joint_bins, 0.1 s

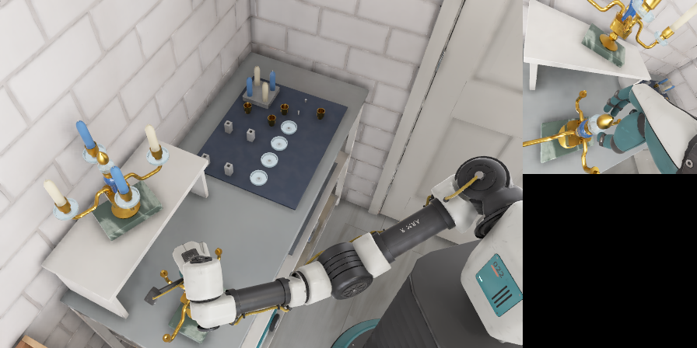R joints 56 -7 49 -42 -98 75, 631 -266 247, 0 0 -100, 20 -98 0, 37, tips 15 21 125, 24 72 125, 6 73 126, -10 40 64, -22 40 58. Torso joints 458. Base. Camera 565 196 1272, -14 -56 -82, -97 25 -1

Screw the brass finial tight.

128 128 128 128 128 128 96 128 128 128 128 128 128 128 128 128 128 128 129 128 128 128 128 128 128 128
